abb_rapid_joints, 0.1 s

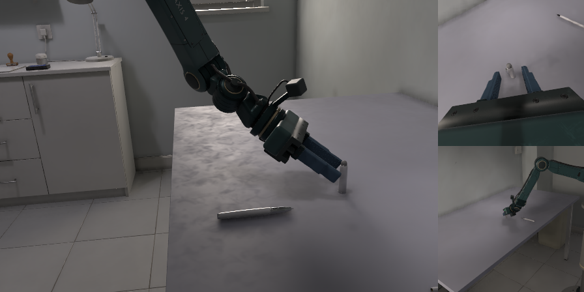R joints 8 67 90 46 -8 54, 545 -280 45, 30 -76 -57, -93 -36 0, 45. Camera -33 -518 311, 72 61 -34, 63 -77 -5
MoveAbsJ [8.1,66.6,90.2,46.3,-8.3,54.2], vmax, fine, tool0;
g_MoveTo 44.9;

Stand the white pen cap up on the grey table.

MoveAbsJ [9.1,68.2,88.1,45.7,-8.7,53.1], vmax, fine, tool0;
g_MoveTo 4.9;
